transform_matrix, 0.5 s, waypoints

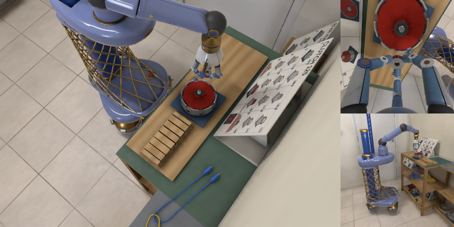R 574 -17 949, 0 0 -100, -99 17 0, 24, tips 0 -21 145, 18 9 145, -17 10 145. Base. Camera 858 -518 1838, -29 29 -91, 78 63 -5
matrix: -0.172 -0.985 -0.001 0.574 -0.985 0.172 -0.005 -0.017 0.005 0.000 -1.000 0.949; gripper: 0.024; thumb: 0.000 -0.021 0.145; index: 0.018 0.009 0.145; middle: -0.017 0.010 0.145
base: 0.000 0.000 0.000

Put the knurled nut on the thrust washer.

matrix: -0.159 -0.987 -0.006 0.590 -0.987 0.159 -0.012 -0.085 0.013 0.004 -1.000 0.948; gripper: 0.009; thumb: 0.000 0.006 0.129; index: -0.017 -0.009 0.118; middle: 0.016 -0.010 0.118
